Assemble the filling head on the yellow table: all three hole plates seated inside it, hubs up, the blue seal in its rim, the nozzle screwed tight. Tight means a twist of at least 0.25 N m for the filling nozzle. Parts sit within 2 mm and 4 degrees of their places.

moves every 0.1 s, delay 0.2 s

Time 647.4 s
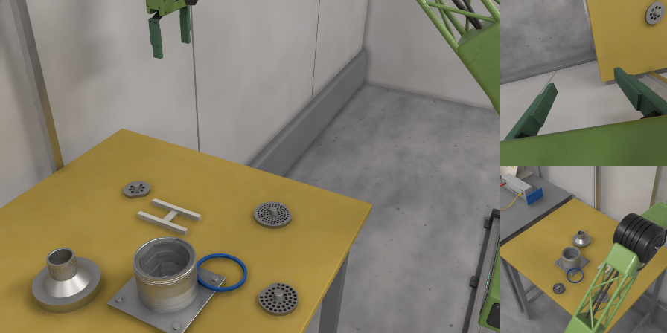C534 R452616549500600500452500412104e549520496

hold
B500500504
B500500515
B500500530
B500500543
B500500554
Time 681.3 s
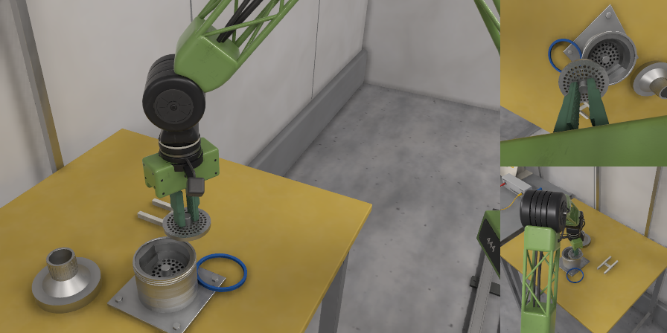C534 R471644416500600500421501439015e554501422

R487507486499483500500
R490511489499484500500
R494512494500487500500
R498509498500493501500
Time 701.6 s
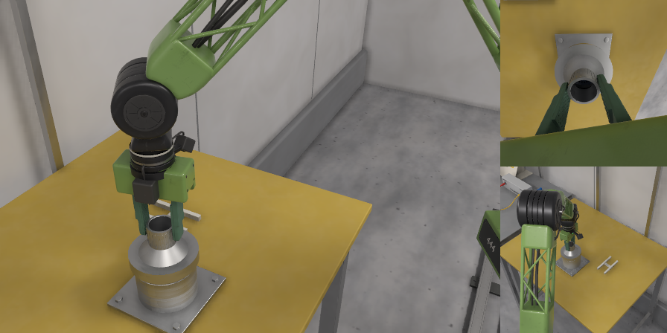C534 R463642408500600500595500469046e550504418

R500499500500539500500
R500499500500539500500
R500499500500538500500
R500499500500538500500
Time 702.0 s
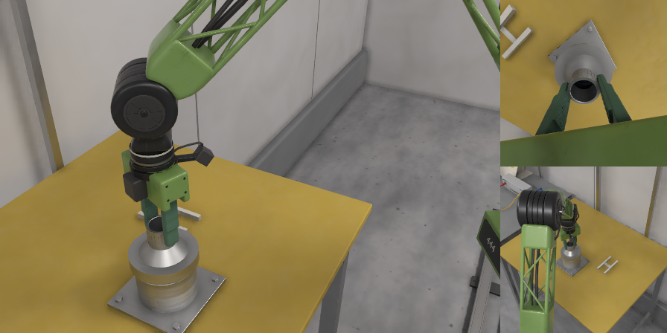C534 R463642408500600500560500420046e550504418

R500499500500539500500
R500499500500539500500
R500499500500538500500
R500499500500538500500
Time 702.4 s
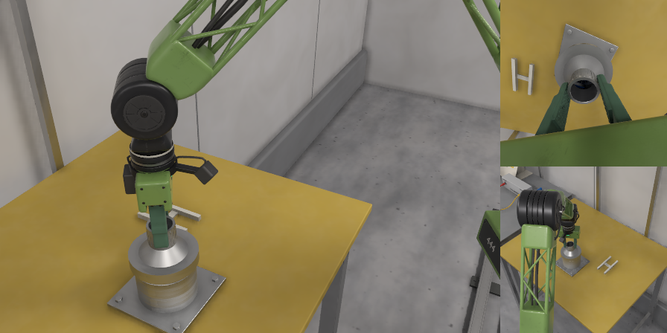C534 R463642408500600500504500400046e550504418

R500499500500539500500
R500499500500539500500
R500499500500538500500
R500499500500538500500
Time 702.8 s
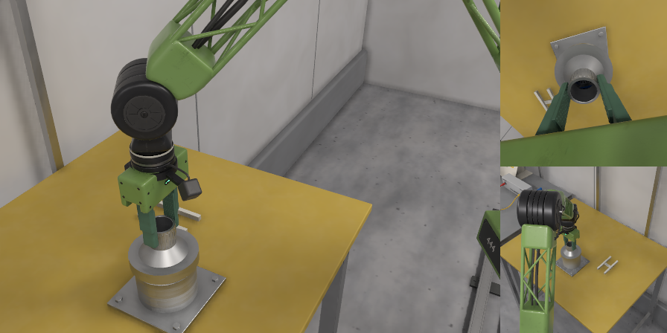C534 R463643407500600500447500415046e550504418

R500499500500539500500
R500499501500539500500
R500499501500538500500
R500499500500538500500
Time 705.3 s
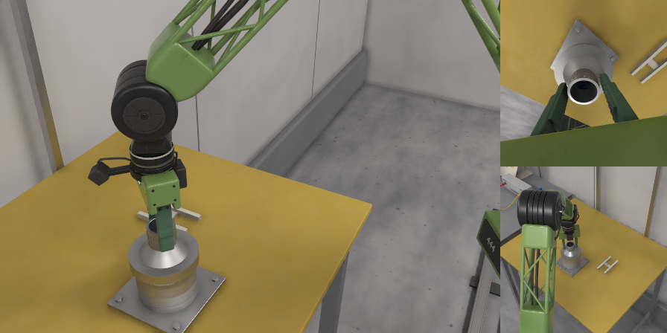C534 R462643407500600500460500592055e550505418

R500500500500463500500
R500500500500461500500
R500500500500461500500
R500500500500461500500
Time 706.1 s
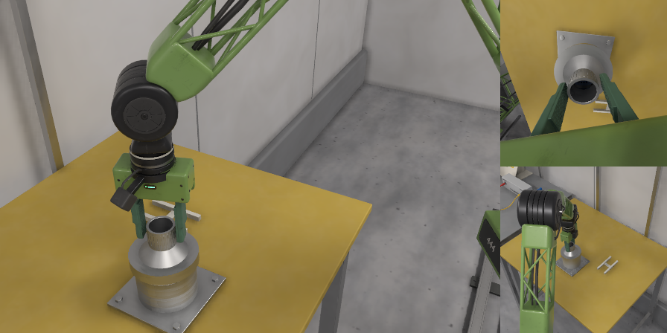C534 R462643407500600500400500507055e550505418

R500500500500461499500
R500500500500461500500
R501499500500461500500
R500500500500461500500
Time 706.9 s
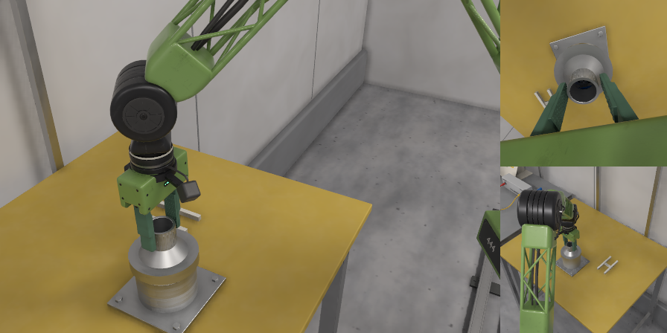C534 R463643407500600500458500409055e550505418

R500500499500461500500
R500500500500461500500
R500500500500461500500
R500500500500461500500
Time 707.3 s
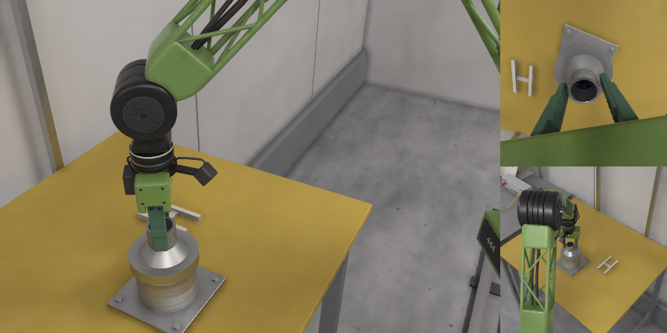C534 R463643408500600500517500402055e550505418

R500500500500461500500
R500500500500461500500
R500500500500461500500
R500500500500461500500
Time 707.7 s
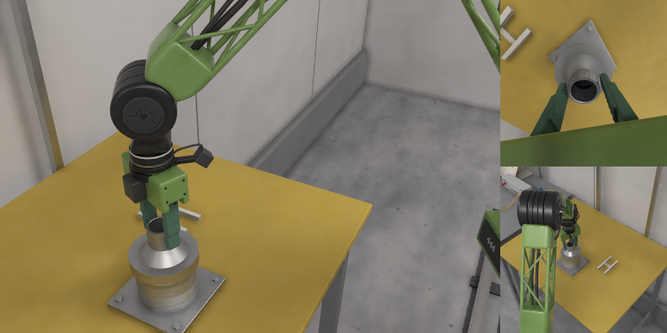C534 R462643408500600500570500429055e550505418

R500500500500461500500
R500500500499461500500
R500500500499461500500
R500500500500462500500
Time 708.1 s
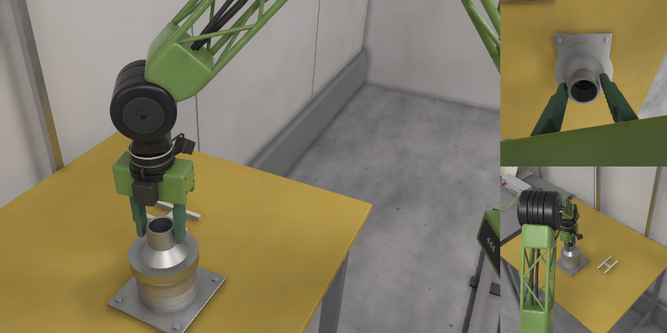C534 R463643408500600500598500482055e550505418

R500500500500462500500
R500500500500461500500
R500500500500461500500
R500500500500461501500
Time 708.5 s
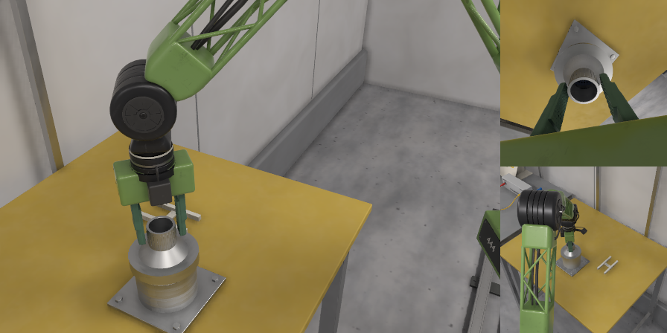C534 R463643407500600500591500541055e550505418

R500500500500461500500
R500500500500463500500
R500500500500468500500
R500500500500476500500
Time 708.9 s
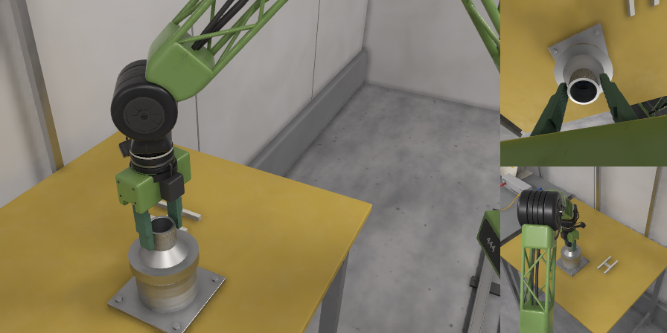C534 R463643408500600500552500585055e550505418

R500500500500485500500
R500500500500493500500
hold
hold
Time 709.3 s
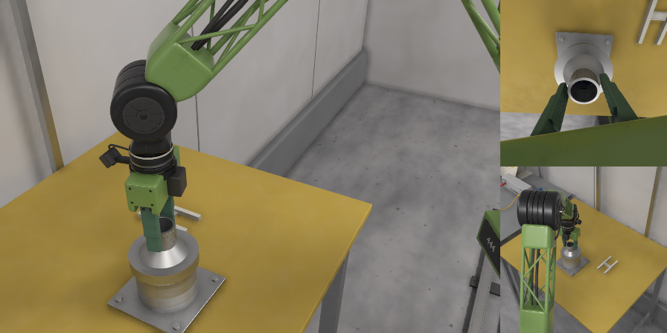C534 R463643407500600500516500599055e550505418

R500500500500500500460
R500500500500500500460
R500500500500500500460
R500500500500500500490
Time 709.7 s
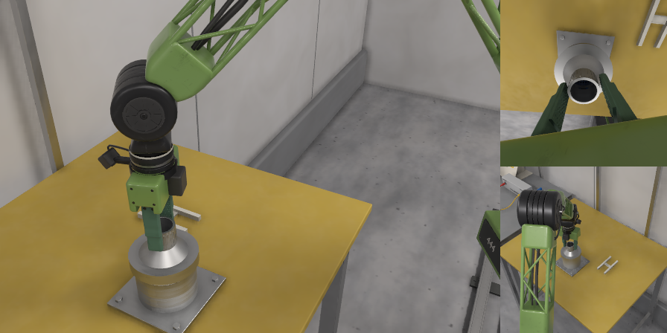C534 R463643408500600500514500599049e550505418

R500500500500500500490
R500500500500500500490
hold
R500500500500509500500
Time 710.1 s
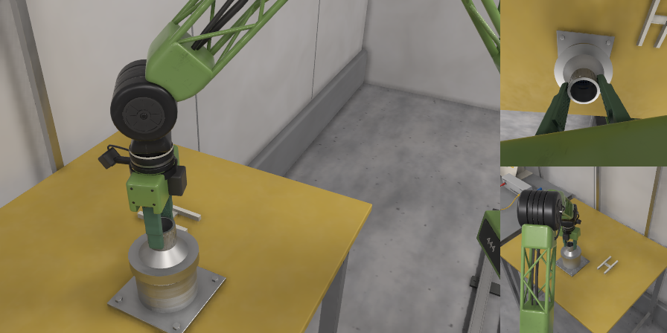C534 R463643408500600500514500599046e550505418

R500500500500520500500
R500500500500529500500
R500500500500536500500
R500500500500538500500
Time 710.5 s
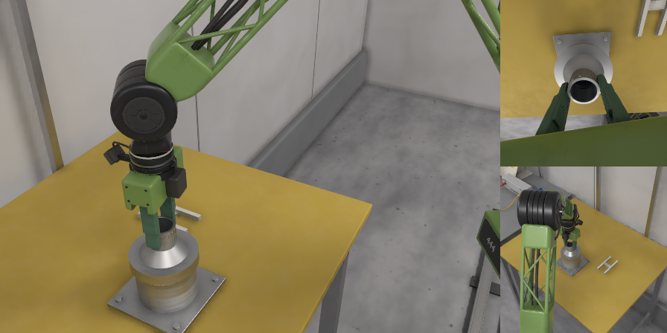C534 R463643408500600500535500594046e550505418

R500500500500538500500
R500500500500539500500
R500500500500539500500
R500500500500538500500
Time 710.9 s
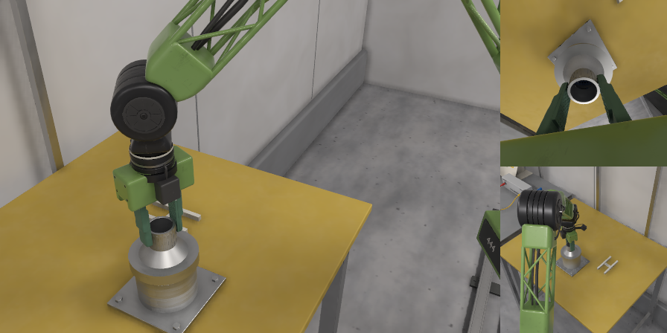C534 R463643408500600500576500564046e550505418

R500500500500538500500
R500500500500539500500
R500500500500539500500
R500500500500539500500
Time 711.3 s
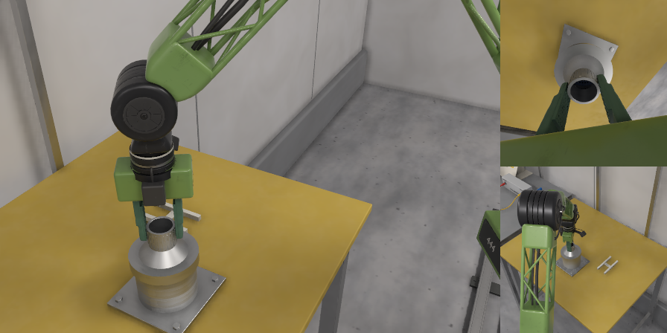C534 R463643408500600500600500502046e550505418

R500500500500538500500
R500500500500538500500
R500500500500539500500
R500500500500539500500
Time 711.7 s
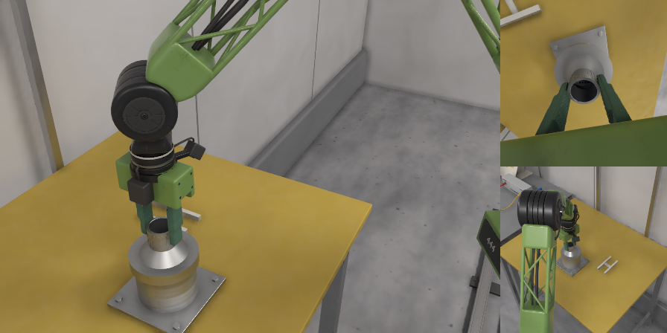C534 R463643408500600500587500451046e550505418

R500500500500538500500
R500500500500538500500
R500500500500539500500
R500500500500539499500
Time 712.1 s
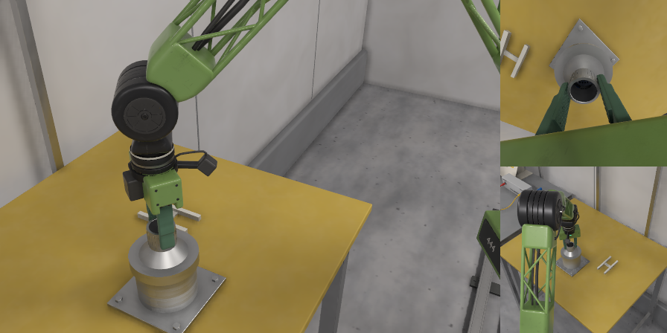C534 R463643408500600500537500407046e550505418

R500500500500539499500
R500500500500538500500
R500500500500538500500
R500500500500539500500
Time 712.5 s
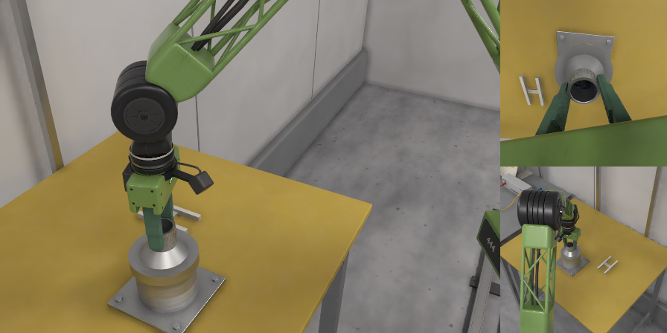C534 R463643407500600500477500403046e550505418

R500500500500539500500
R500500500500538500500
R500500500500538500500
R500500500500539500500
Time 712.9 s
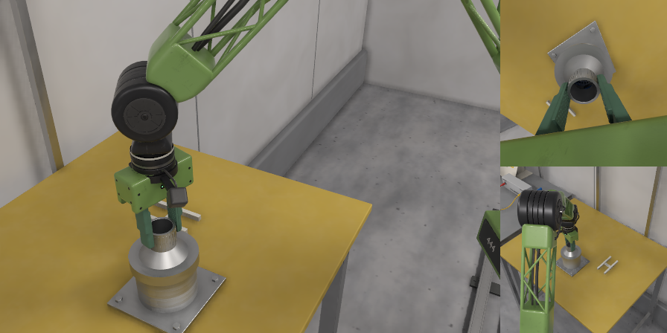C534 R463644407500600500431500427046e550505418

R500500500500539499500
R500500500500539499500
R500500500500539499500
R500500500500538499500
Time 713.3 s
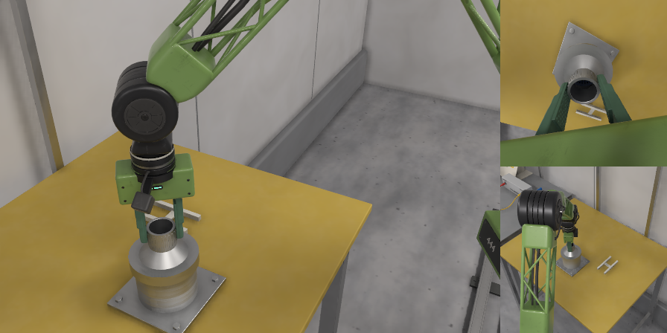C534 R463644407500600500401500487046e550505418

R500500500500538499500
R500500500500539499500
R500500500500539499500
R500500500500538499500
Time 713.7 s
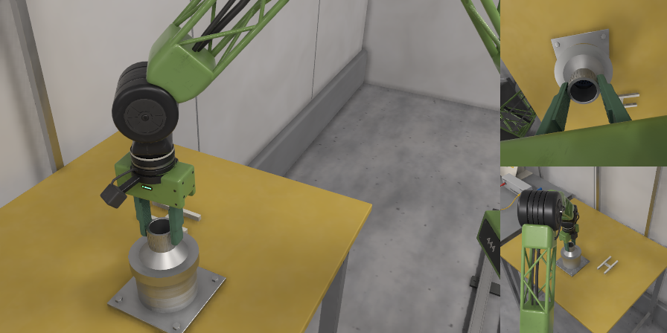C534 R463644407499600500411500545046e550505418

R500500500500534499500
R500500500500529499500
R500500500500520499500
R500500500500511499500
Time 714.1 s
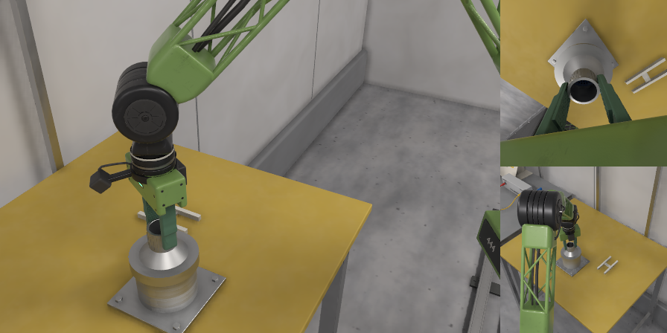C534 R463644407500600500448500586046e550505418

R500500500500506499500
hold
hold
R500500500500500500514
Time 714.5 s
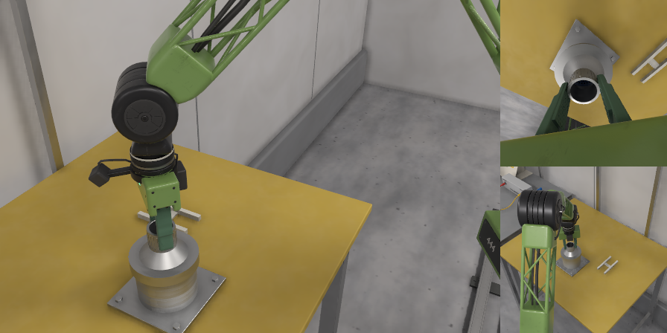C534 R463644408500600500463500593046e550505418

R500500500500500500509
hold
hold
R500500500500496500500
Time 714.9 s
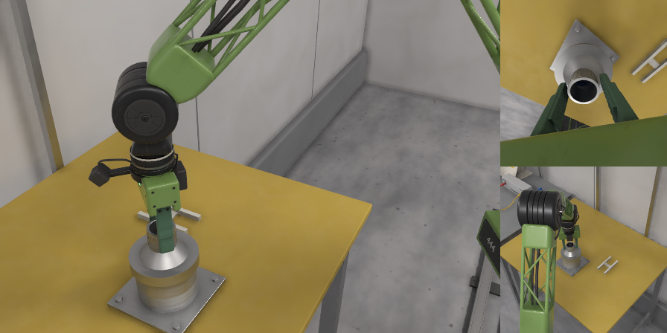C534 R462644408500600500463500593055e550505418

R500500500500486500500
R500500500500476500500
R500500500500468500500
R500500500500463500500
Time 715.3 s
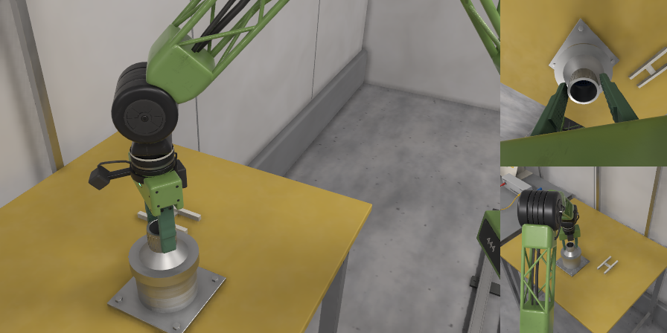C534 R462644407500600500450500587055e550505418

R500500500500461500500
R500500500500461500500
R500500500500461499500
R500500500500461499500
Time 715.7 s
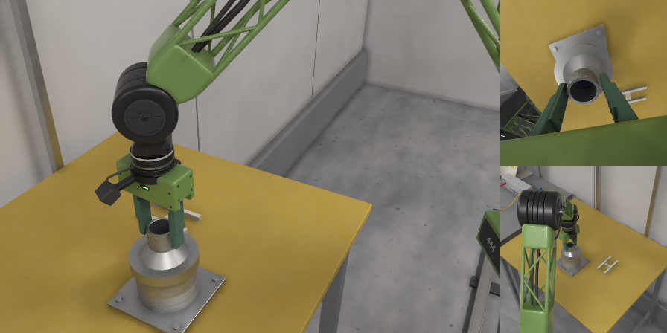C534 R462644407500600500411500546055e550505418

R500500500500461500500
R500500500499461500500
R500500500499462500500
R500501501500462500500
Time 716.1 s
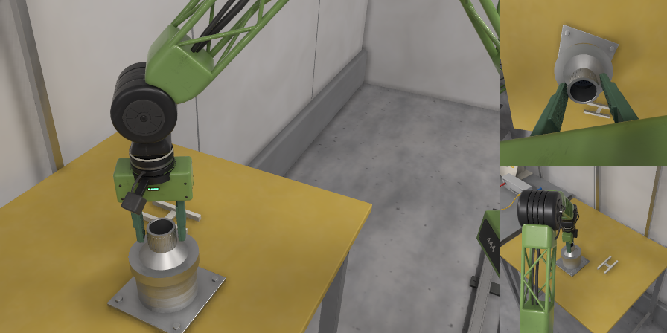C534 R463644407500600500401500487055e549505417

R501500500500461500500
R500500500500461500500
R500500500500461500500
R500500500500461500500
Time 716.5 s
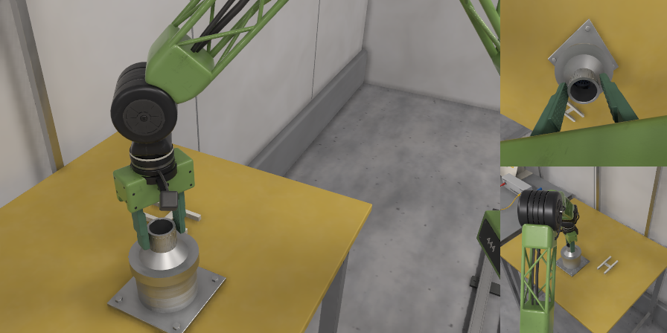C534 R463644408500600500426500433055e549505418

R500500500500461500500
R500500500500461500500
R500500500500461500500
R500500500500461500500
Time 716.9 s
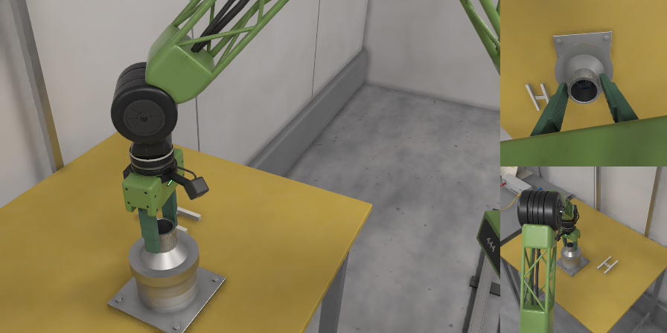C534 R463644408500600500470500405055e549505418

R500500500499461500500
R500500500499461500500
R500500500500461500500
R500500500500461500500
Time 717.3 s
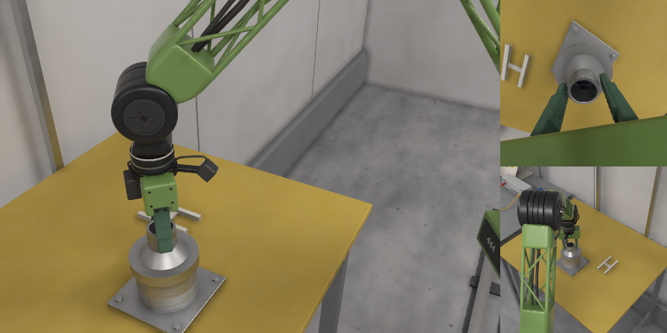C534 R463644408500600499537499407055e549505418

R500500500500462500500
R500500500500462500500
R500500499500461500500
R500500500500461500500
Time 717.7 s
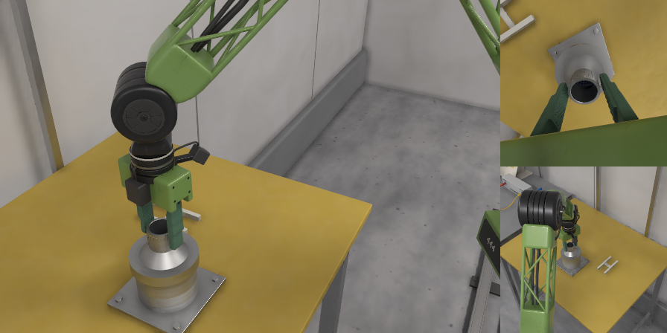C534 R463644408500600500583500444055e549505418

R500500500500461500500
R500500500500461500500
R500500500500461500500
R500500500500461500500
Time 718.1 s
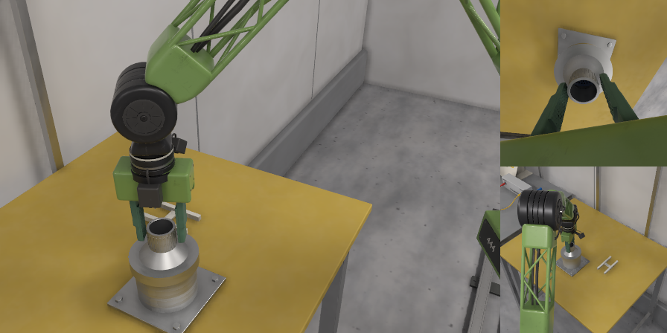C534 R463644407500600500600500501055e549505418

R500500500499461500500
R500500500499461500500
R500500501500461501500
R500500500500461501500
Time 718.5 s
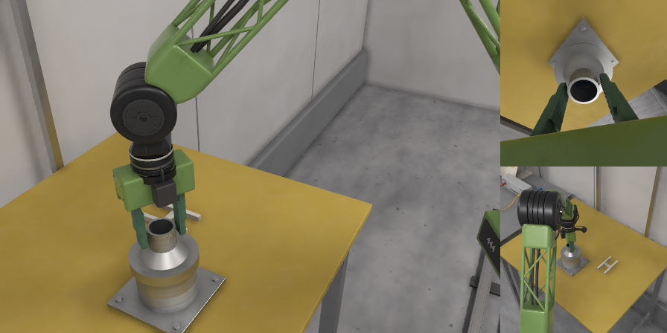C534 R463644407501600500586500552055e549505418

R500500500500463500500
R500500500500468500500
R500500500500474500500
R500500500500483500500
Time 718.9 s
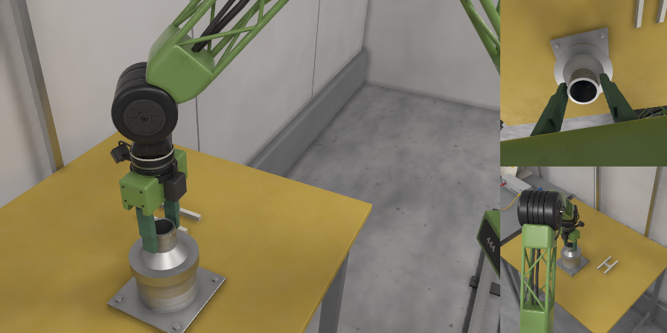C534 R463644408500600500536500593055e549505418

R499500500500491500500
hold
R500500500
R500500500500500500460
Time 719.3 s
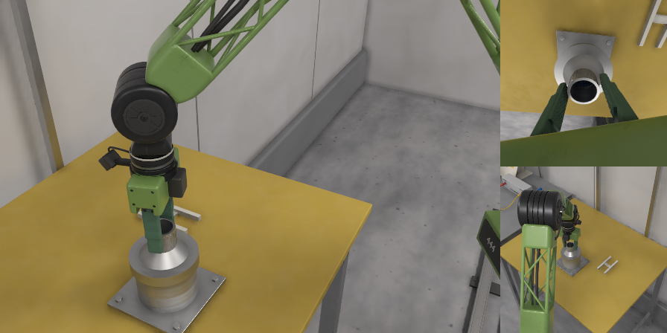C534 R462644408500600500514500599055e549505418

R500500500500500500460
R500500500500500500460
R500500500500500500460
R500500500500500500490
R500500500500500500490
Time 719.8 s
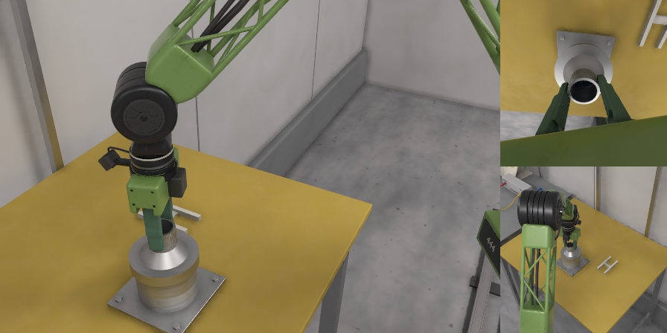C534 R462644408500600500514500599046e549505418

R500500500500500500490
R500500500500507500500
R500500500500518500500
R500500500500528500500
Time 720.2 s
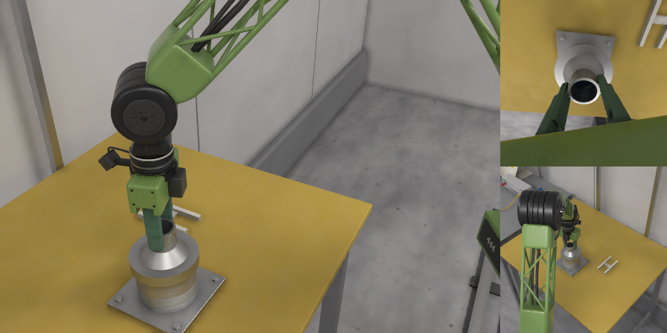C534 R462644408500600500514500599046e549505418

R500500500500534500500
R500500500500537500500
R500500500500539500500
R500500500500539500500
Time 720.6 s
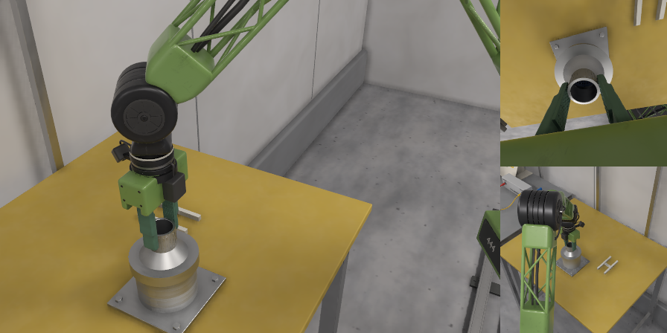C534 R462644408500600500545500589046e549505418

R500500500500539500500
R500500500500538500500
R500500500500538500500
R500500500500539500500
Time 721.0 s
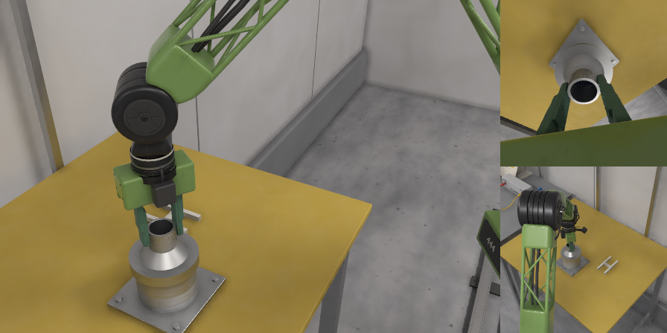C534 R462644408500600500591500541046e549505418

R500500500500539500500
R500500500500538500500
R500500500500538500500
R500500500500539500500
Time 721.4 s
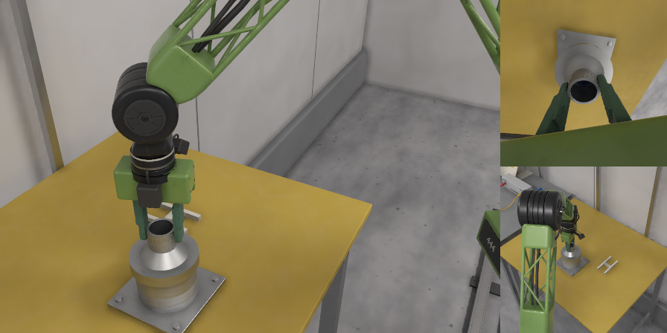C534 R463644408500600500598500482046e549505418

R500500500500539500500
R500500500500539500500
R500500500500539500500
R499500500500538500500
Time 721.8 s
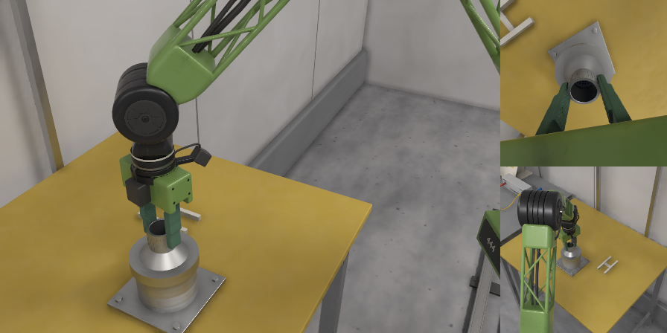C534 R463644408500600500571500429046e549505418

R499500500500538500500
R499500500500539500500
R499500500500539500500
R499500500500538500500
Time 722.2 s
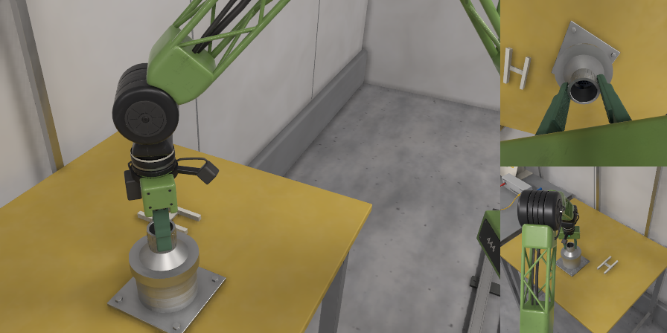C534 R463644408500600500526500403046e549505418

R499500500500538500500
R499500500500539500500
R499500500500539500500
R499500500500539500500
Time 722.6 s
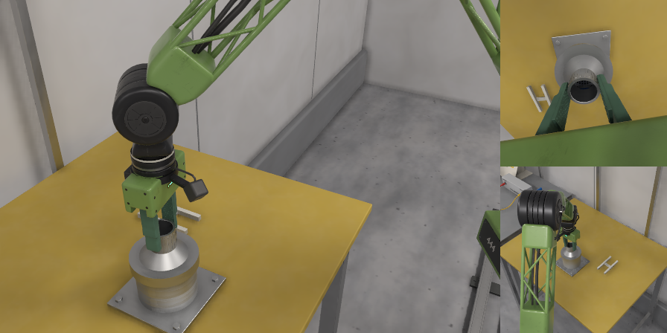C534 R463644407500600500459500409046e549505417

R499500501500538500500
R500500501500538500500
R500500501500539500500
R500500500500539500500
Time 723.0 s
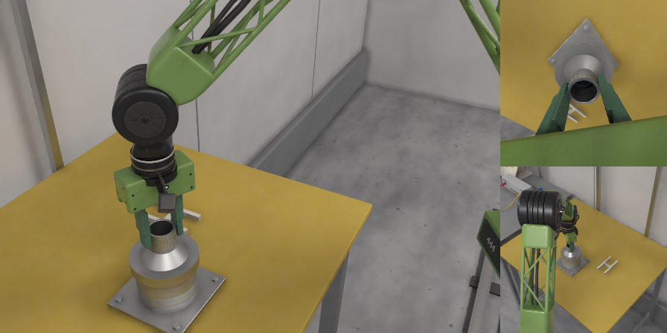C534 R463644407500600500414500448046e549505417

R500500500500538500500
R500500501500538500500
R500500501500539500500
R500500501500539500500
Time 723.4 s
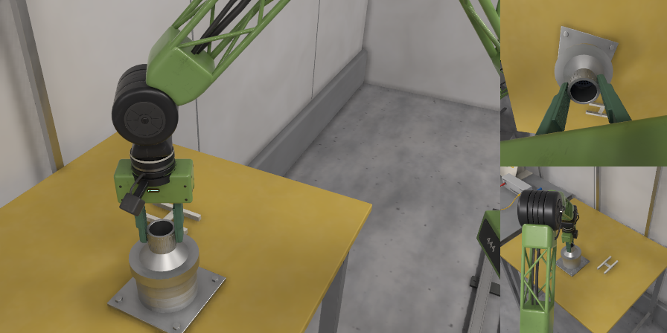C534 R463645407500600500400500506046e549505417

R500500501500539500500
R500500501500539500500
R500500501500535500500
R500500500500530500500
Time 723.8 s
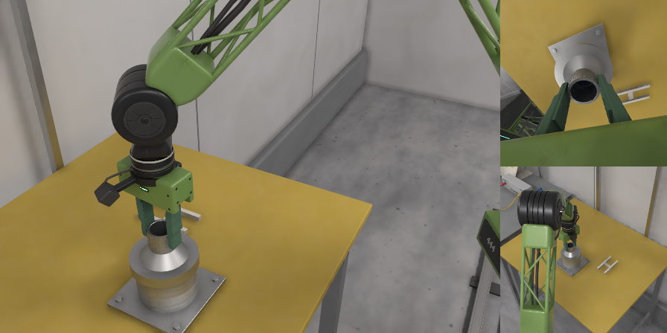C534 R462645407500600500417500556046e549505417

R500500500500522500500
R500500501500513500500
R500500501500506500500
hold
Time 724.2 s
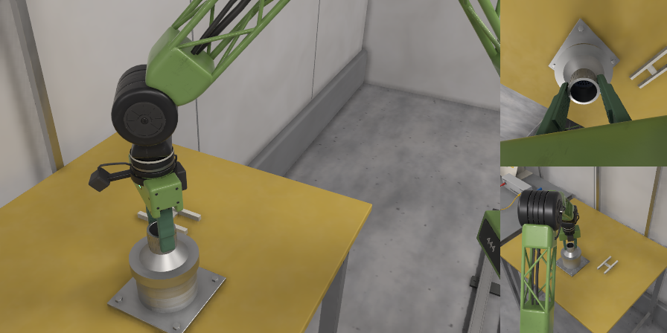C534 R462645407500600500458500591046e549505418

hold
R500500500500500500514
R500500500500500500509
hold
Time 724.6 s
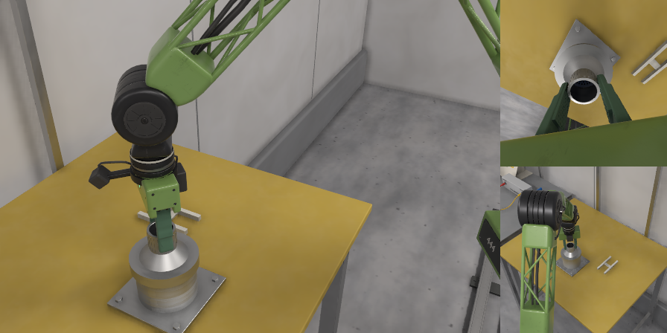C534 R462645407500600500463500593046e549505418

hold
R500500500500498500500
R500500500500489500500
R500500500500478500500
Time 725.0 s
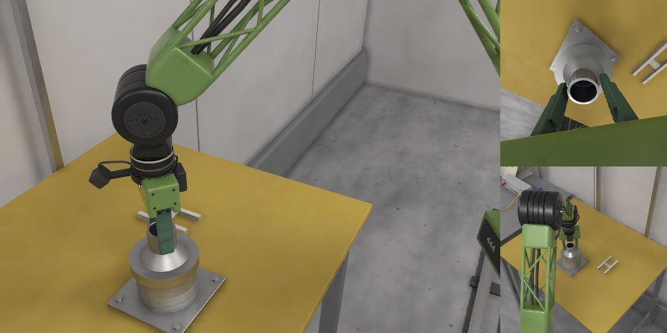C534 R462645408500600500463500593055e549505418

R500500500500469500500
R500500500500464500500
R500500500500462500500
R501500500500461500500
